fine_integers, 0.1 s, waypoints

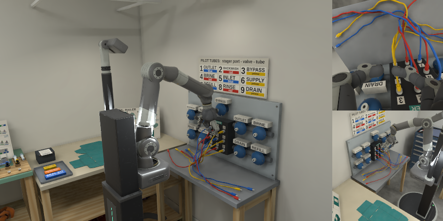R 543 -11 270, 18 -3 -98, 24 97 2, 15, tips 0 -20 158, 30 124 157, 0 18 160, -30 124 158. Base. Camera -611 -1155 810, 56 80 -23, 81 -58 -4
54295,-1106,27030,3580,29350,-81,1509,0,-2006,15789,3034,12444,15689,0,1834,15972,-3034,12354,15810,0,0,0

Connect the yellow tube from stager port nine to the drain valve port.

51926,-7655,25089,5486,28661,475,1524,0,-2087,15818,3034,12449,15682,0,1902,16019,-3034,12514,15656,-35,-2,1
